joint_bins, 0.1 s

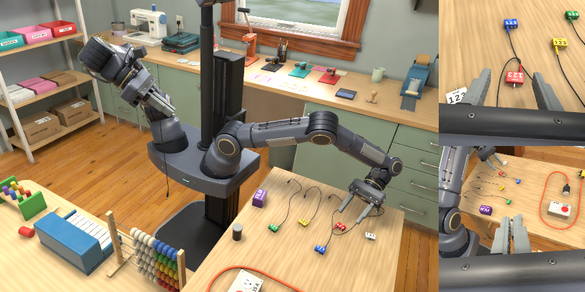R joints -39 45 9 38 29 94 113, 379 206 446, -39 68 -62, 87 50 0, 4. L joints 102 46 -26 62 62 107 31, 10 669 52, 80 -19 -57, -24 -97 -1, 56. Torso joints 448. Camera 899 762 836, -67 -50 -56, -61 79 2

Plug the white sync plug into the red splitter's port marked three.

128 128 128 128 128 128 128 0 128 128 128 129 128 128 127 130 128
